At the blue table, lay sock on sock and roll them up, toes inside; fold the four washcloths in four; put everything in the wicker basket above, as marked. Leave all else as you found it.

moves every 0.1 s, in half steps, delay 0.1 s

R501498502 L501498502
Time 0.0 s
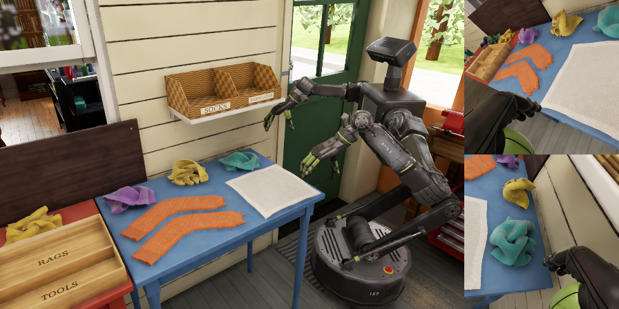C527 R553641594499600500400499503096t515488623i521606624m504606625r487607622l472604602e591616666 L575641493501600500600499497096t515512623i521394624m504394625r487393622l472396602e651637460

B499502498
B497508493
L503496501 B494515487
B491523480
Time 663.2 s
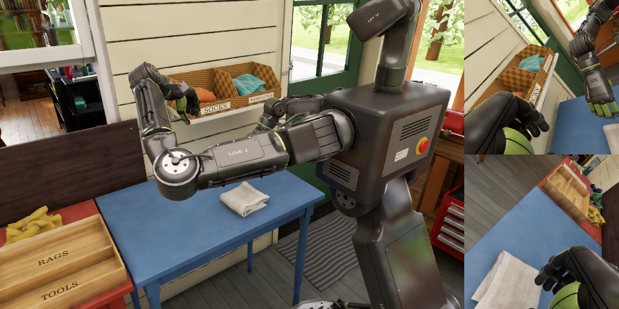C527 R516645509501600509417506444031t515523624i521570625m504570625r488570621l473572609e604597547 L467584488515595528455531417028t515475624i521432625m504431625r488431622l472429609e472581395

R462542470505492497500 L493460497505496497500
R466538472503492498500 L495462496505496497500
R471532476502494499500 L496466498503496498500
R477528479503496501500 L499472498504496500500
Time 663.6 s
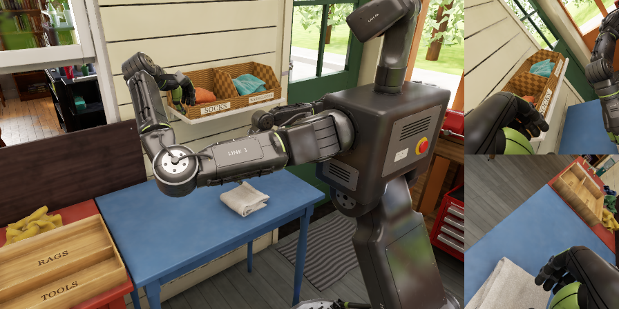C527 R507654503504599512421510440031t515523624i521570625m504570625r488570621l473572609e594600539 L465576487516594531458535416028t515475624i521432625m504431625r488431622l472429609e471580397

R481524481503496501500 L502476499e498490501
R483518485502496499500 L502478499502498499500e500492500
R487514487502496499500 L502480499503498498500e499498503
R492510491 L502486499e499502506
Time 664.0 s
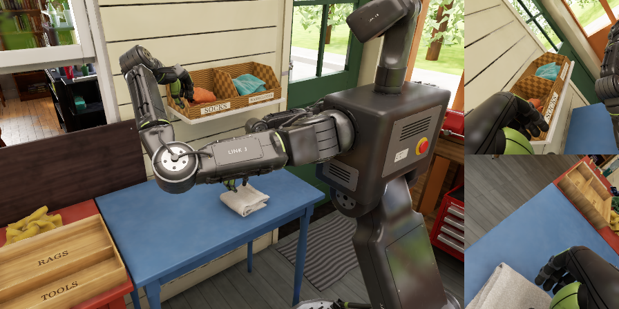C527 R504658500504599514422512438031t515523624i521570625m504570625r488570621l473572609e590602535 L465572487516593533460537416028t515475624i521432625m504431625r488431622l472429609e471579397

R495506496 L502492499
R499500498
L504496500
hold
hold
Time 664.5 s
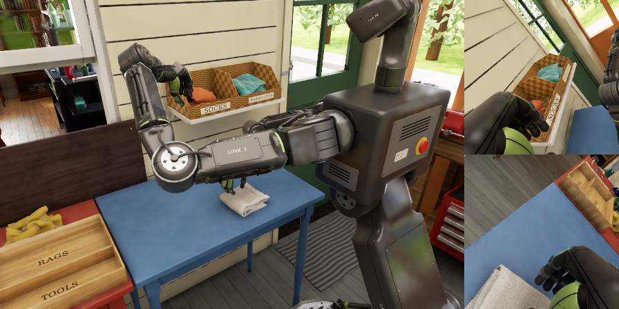C527 R502660499504599514423512438031t515523624i521570625m504570625r488570621l473572609e589603533 L465571487517593534460538416028t515475624i521432625m504431625r488431622l472429609e471579398

hold
hold
R504498500 L504498500
R506498501 L506498501
R506498501 L506496501
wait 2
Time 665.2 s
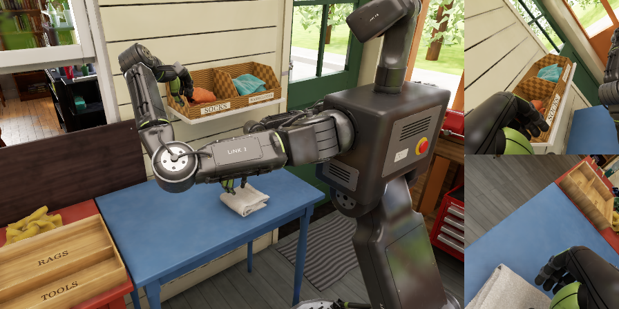C527 R503660500504599514423512438031t515523624i521570625m504570625r488570621l473572609e589603534 L465571487517593534460538416028t515475624i521432625m504431625r488431622l472429609e471579398

hold
R499502498
R493506497502500499500
R485512495
R481518496
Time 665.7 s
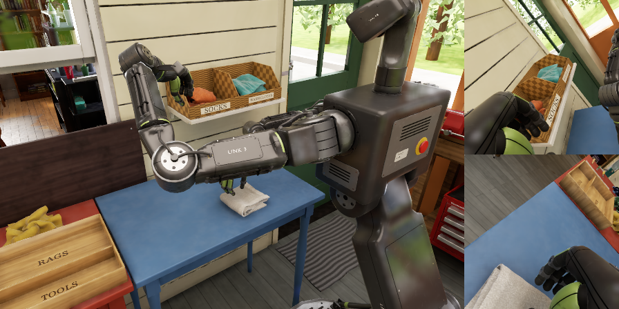C527 R502661499504599514423513438031t515523624i521570625m504570625r488570621l473572609e588603533 L465571487517593534460538416028t515475624i521432625m504431625r488431622l472429609e471579398

R482522495499500498500
R486524497501500497500
R492524498
R494526499500500500500
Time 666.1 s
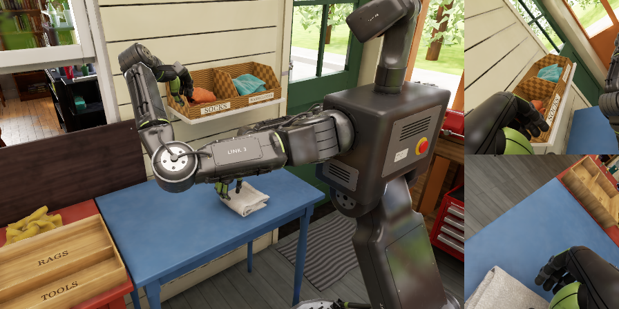C527 R497666499506599514423514438031t515523624i521570625m504570625r488570621l473572609e584605527 L465571487517593534460538416028t515475624i521432625m504431625r488431622l472429609e471579398

R497528499499500498500
R499526498501500497500
R502520499
R502512499500500500500
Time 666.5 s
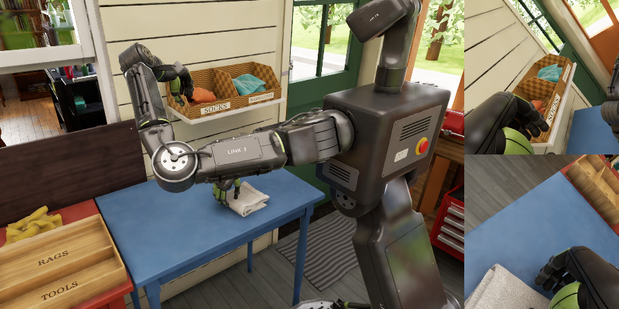C527 R496673498508599514423516438031t515523624i521570625m504570625r488570621l473572609e582608523 L465571487517593534460538416028t515475624i521432625m504431625r488431622l472429609e470579398

hold
R504498500500500500500 L504498500
R504498500
hold
hold
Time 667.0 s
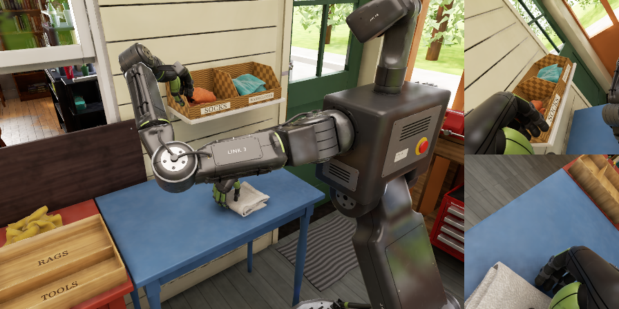C527 R496675498509599514423516438031t515523624i521570625m504570625r488570621l473572609e582608522 L465571487517593534460538416028t515475624i521432625m504431625r488431622l472429609e471579398

R502500499
R502502499
R504502500
R504504500
